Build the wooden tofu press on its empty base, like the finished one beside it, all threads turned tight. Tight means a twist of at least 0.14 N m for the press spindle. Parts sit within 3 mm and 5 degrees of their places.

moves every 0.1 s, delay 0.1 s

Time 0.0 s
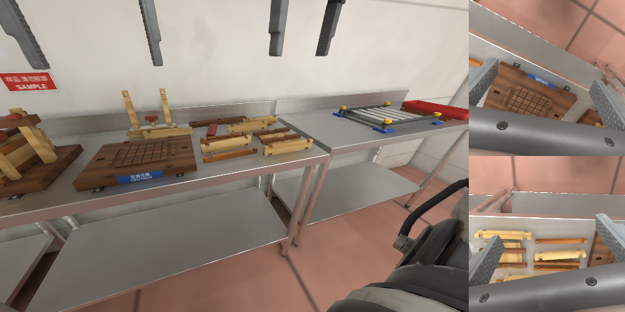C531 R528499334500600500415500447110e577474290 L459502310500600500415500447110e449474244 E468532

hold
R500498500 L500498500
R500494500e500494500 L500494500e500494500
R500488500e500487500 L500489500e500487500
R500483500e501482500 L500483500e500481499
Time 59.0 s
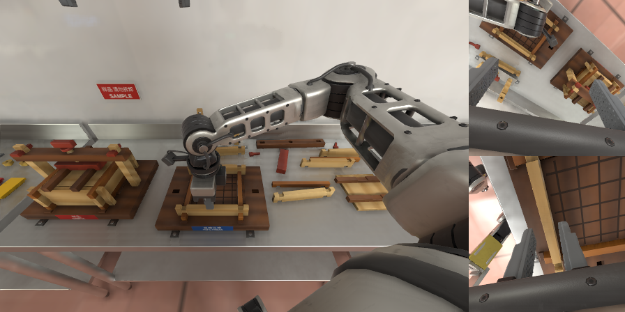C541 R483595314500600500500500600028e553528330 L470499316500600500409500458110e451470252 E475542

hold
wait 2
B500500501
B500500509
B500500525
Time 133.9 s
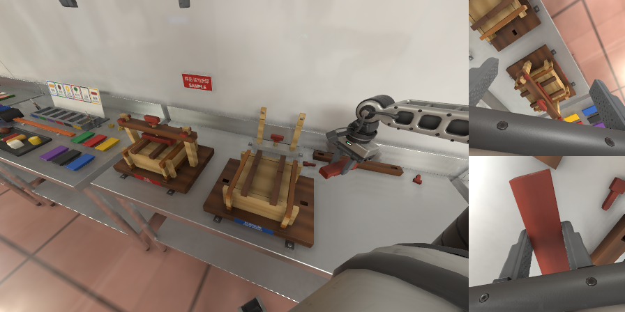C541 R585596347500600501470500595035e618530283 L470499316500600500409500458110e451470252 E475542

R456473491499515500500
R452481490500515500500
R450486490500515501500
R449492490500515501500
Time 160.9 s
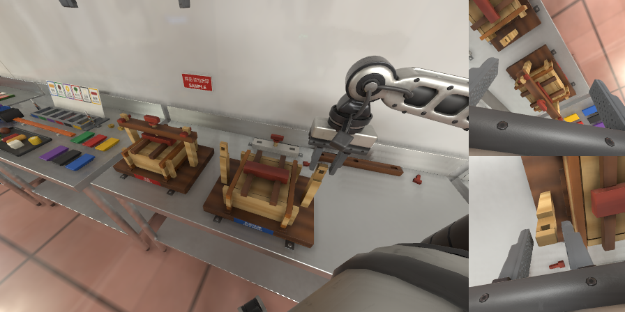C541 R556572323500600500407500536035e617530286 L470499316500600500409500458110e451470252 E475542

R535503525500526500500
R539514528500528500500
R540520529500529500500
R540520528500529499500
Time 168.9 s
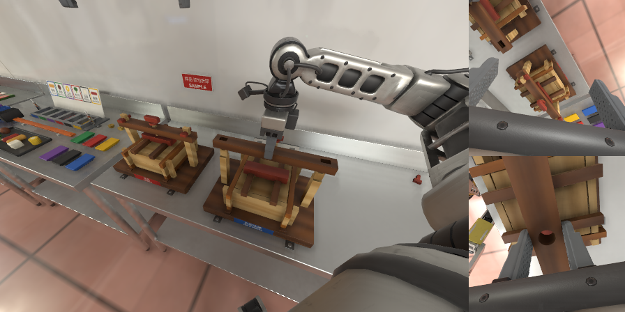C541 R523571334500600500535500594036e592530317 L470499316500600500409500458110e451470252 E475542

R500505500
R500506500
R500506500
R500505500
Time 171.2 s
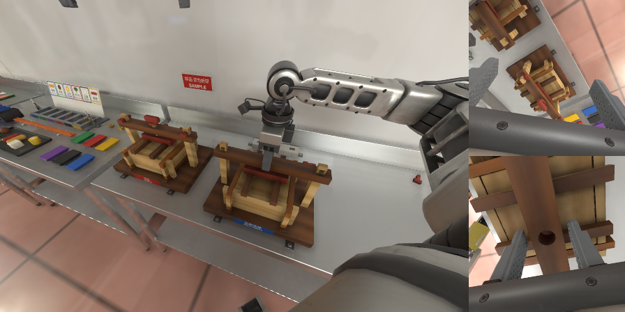C541 R523580334500600500535500594050e593533316 L470499316500600500409500458110e451470252 E475542

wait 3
R504484502
R510471504500500500488
R527476510
R543491516
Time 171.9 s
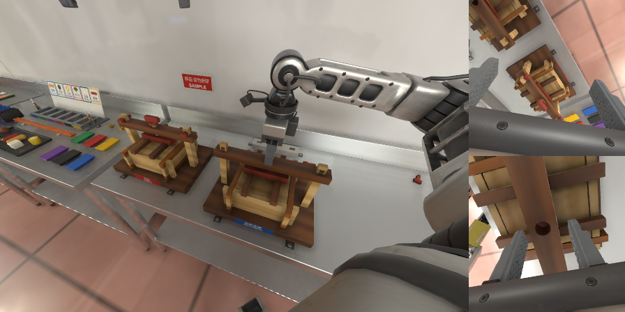C541 R527572335500600500535500594038e596530313 L470499316500600500409500458110e452470252 E475542

R551503519501504500500
R552510518502509500500
R552513516503516500500
R552514514504521501500
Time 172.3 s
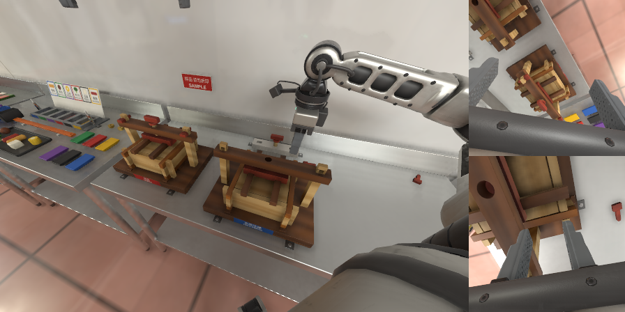C541 R548574343500600502543498590038e609531300 L470499316500600500409500458110e451470252 E475542

R553514512504523501500
R553513510504524501500
R553513509505524501500
R554513507505524500500
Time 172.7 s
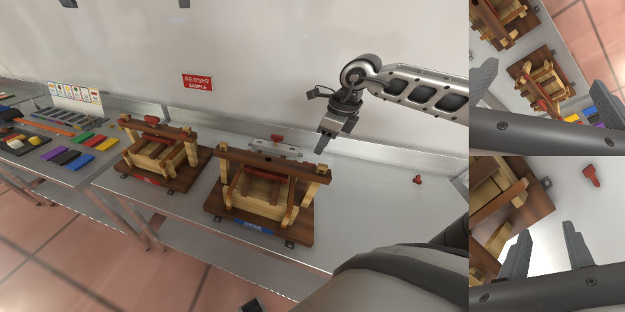C541 R571580348500600508572495570038e617530286 L470499316500600500409500458110e451470252 E475542

R554513506504524500500e512499473
R554513505504523501500e508500476
R554513504505523501500e507499476
R555513502505524501500e506498478
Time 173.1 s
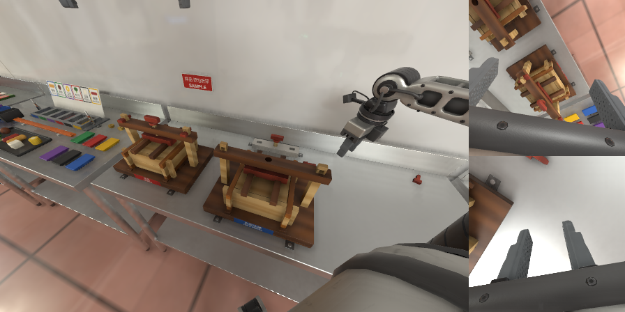C541 R594586350502599514591492540038e621529274 L470499316500600500409500458110e451470252 E475542

R555513501505524501500
R555513501504523500500
R555513500504523500500
R554513500505524501500
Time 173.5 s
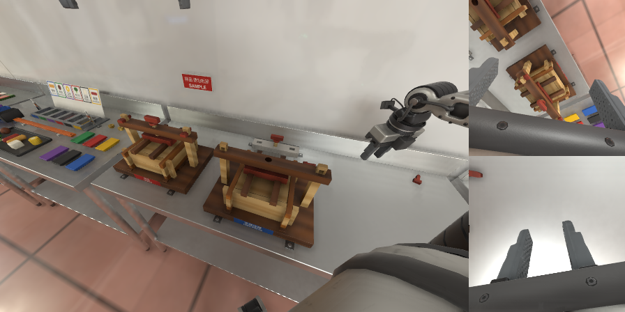C541 R618592351507598519599492506038e622528269 L470499316500600500409500458110e451470252 E475542

R555513499505524501500e501503497
R555513499504523501500e500505501
R554513499504523500500
R554512499505524500500
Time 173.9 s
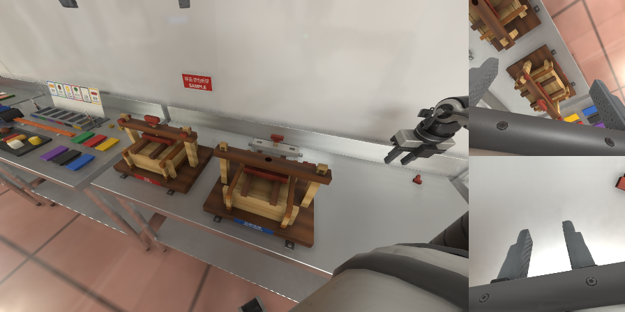C541 R642597350512597522595495470038e622529269 L470499316500600500409500458110e451470252 E475542

R555513499505524501500
R554513499504523501500
R548512500503520500500
R539509500503517500500
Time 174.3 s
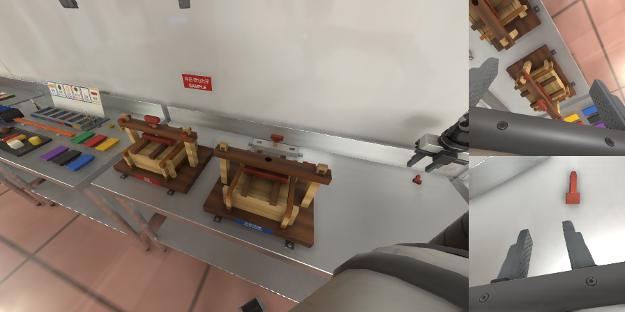C541 R665603349519596522579498439038e620531279 L470499316500600500409500458110e451470252 E475542

R522505500502510500500
R508501501
hold
R499500500
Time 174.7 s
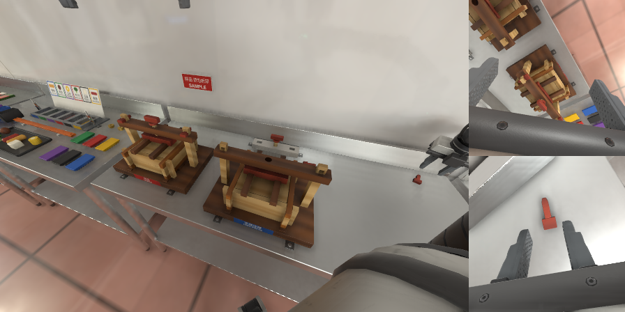C541 R674604350521595522571500430038e618533284 L470499316500600500409500458110e451470252 E475542

hold
hold
R500513500
R500525500
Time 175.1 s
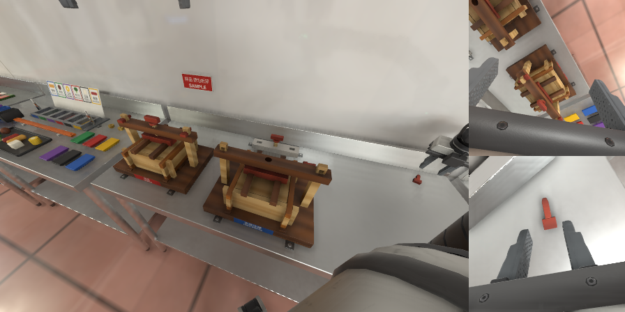C541 R673605349521595522571500430038e618533284 L470499316500600500409500458110e451470252 E475542

R500531500
R501529500
R501523500
R500515501
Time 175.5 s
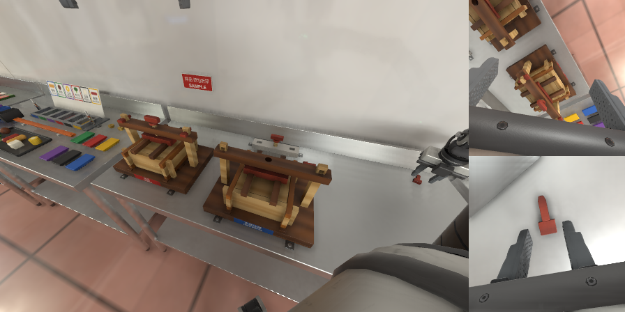C541 R674618349522595522571500430038e613537293 L470499316500600500409500458110e451470252 E475542

R499508501501500500500
hold
hold
R500499500500500500462
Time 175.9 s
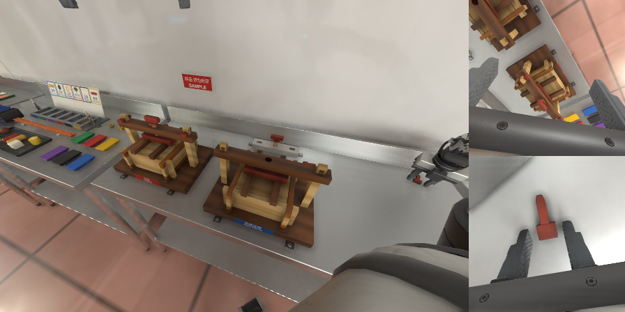C541 R673621349522595522571500430038e613538294 L470499316500600500409500458110e451470252 E475542

hold
hold
hold
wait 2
R495494498
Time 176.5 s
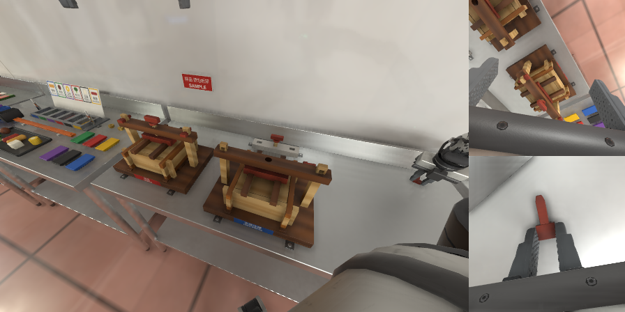C541 R673620349522595522571500430021e613538294 L470499316500600500409500458110e451470252 E475542

R489487498499499501500
R485483499500499501500
R475484497500498500500e514486467 Le501500500
R463484497500497499500
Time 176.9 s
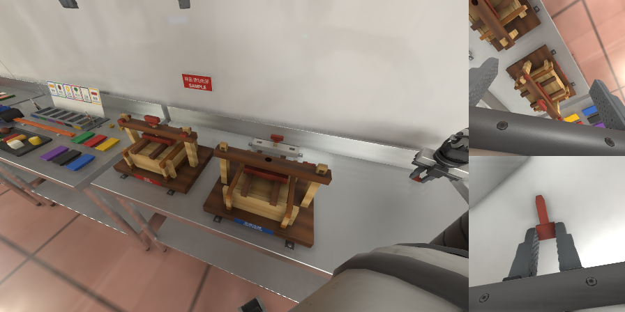C541 R666615348520595522572501431021e619532281 L470499316500600500409500458110e452470252 E475542

R454482496500497499500
R449483496500497500500
R447484495500496500500
R446485495500496501500e503492481
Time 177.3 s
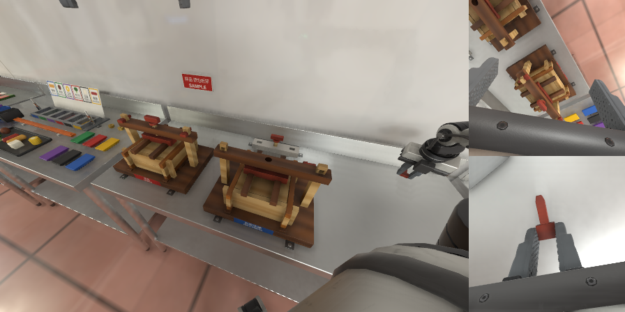C541 R646607347521595524576500435021e622525269 L470499316500600500409500458110e452470252 E475542

R446485495500496501500e502495485
R446485495499497501500e501496490
R446486494499497501500
R447486495500496501500
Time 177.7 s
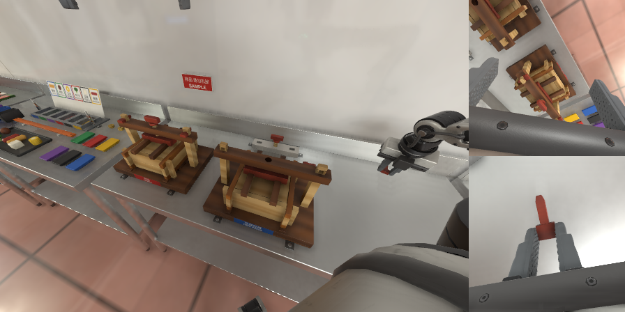C541 R623600345519595525579500438021e622523264 L470499316500600500409500458110e452470251 E475542

R447485495500496500500
R447484495499497500500
R447485495499497500500
R447485495500496501500e498507514
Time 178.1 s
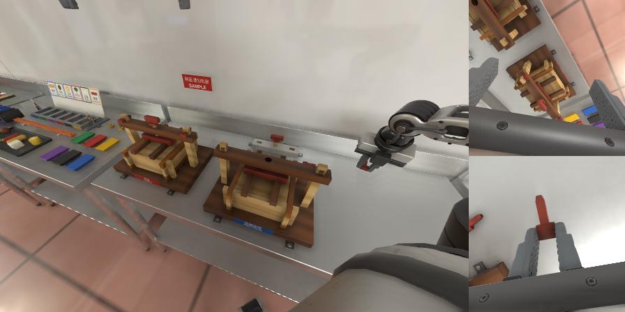C541 R600593343518595526582500442021e622522267 L470499316500600500409500458110e452470251 E475542

R447485495500496501500e498509517
R447484495500497500500e497511523
R447484496499497500500
R448484496499497500500
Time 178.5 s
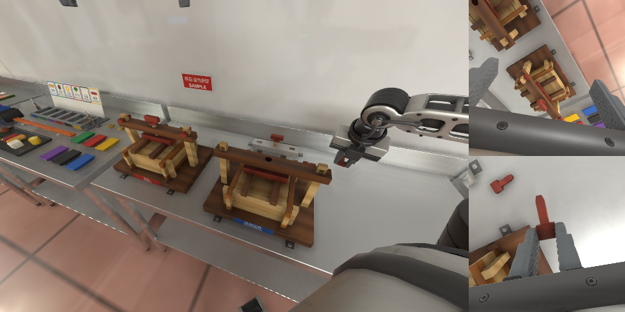C541 R577586341517595527585500447021e620526277 L470499316500600500409500458110e452470252 E475542

R448485495500496500500
R447485495500496500500
R447485495500497501500
R447484495500497501500e470509548
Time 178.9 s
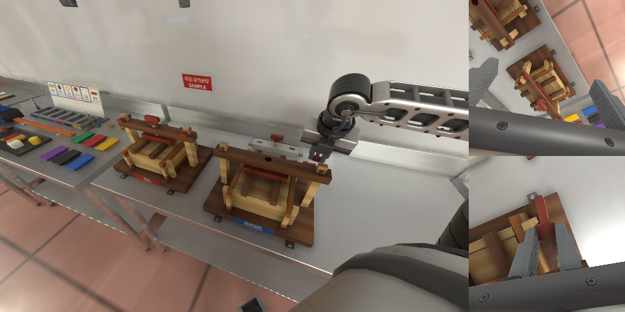C541 R554579338515595527587500451021e612532295 L470499316500600500409500458110e452470252 E475542

R447484495500496500500
R448484496500496500500
R448485495499497500500
R447484495500497500500e452491538
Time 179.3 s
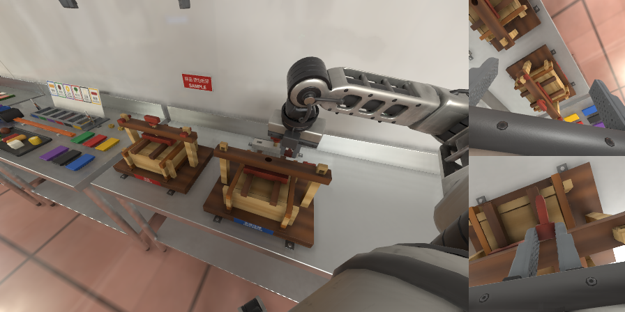C541 R532572336514595528590500455021e595534314 L470499316500600500409500458110e452470251 E475542

R446484495500496500500e451477531 Le499498499
R447484495500496501500e451469524
R447486495500497501500e452466518 Le500503501
R447488495500497501500e450462511
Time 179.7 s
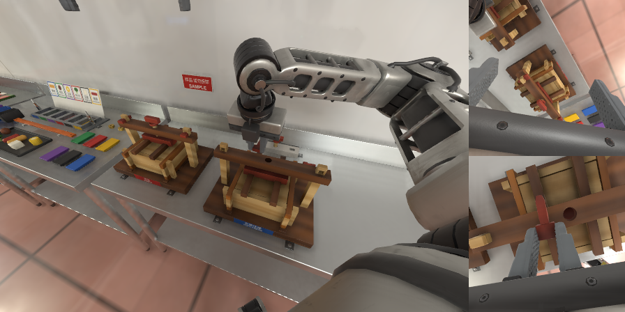C541 R509566334513595529592500460021e573523326 L470499316500600500409500458110e451470251 E475542

R448497495500497500500e451474508
R450509495500496500500e452491507
R463522496
R480529498500498501500
